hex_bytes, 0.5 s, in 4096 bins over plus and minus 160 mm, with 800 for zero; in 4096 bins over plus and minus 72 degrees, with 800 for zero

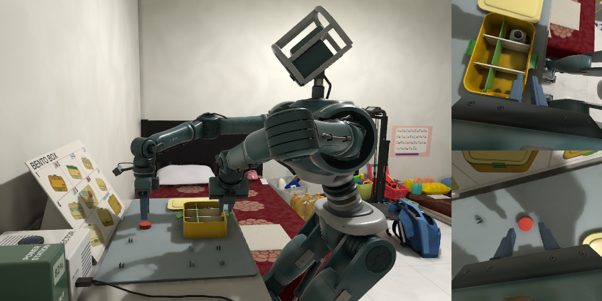R -251 366 1007, -1 100 1, -14 -1 99, 48. L 4 334 974, -8 81 58, 99 1 12, 16. Base. Camera 422, 0 16 99, 100 -1 0

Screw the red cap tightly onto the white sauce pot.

7FA7EF98380080080091672480392C80280B7F1DA8800800800
